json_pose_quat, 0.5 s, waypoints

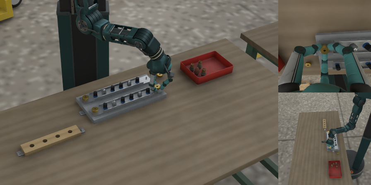R 278 305 44, -1 0 -100, -11 -99 0, 19, tips 0 -18 152, 15 9 152, -15 9 152. Base. Camera 1784 60 1229, -77 9 -63, 8 100 4
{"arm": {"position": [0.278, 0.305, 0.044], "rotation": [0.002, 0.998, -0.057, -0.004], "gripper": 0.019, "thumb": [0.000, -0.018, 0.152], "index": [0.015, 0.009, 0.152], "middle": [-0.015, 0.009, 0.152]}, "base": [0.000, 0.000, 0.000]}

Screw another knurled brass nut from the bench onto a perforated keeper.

{"arm": {"rotation": [0.001, 0.981, 0.194, -0.001], "gripper": 0.026, "thumb": [0.000, -0.022, 0.152], "index": [0.017, 0.010, 0.152], "middle": [-0.019, 0.011, 0.152]}}
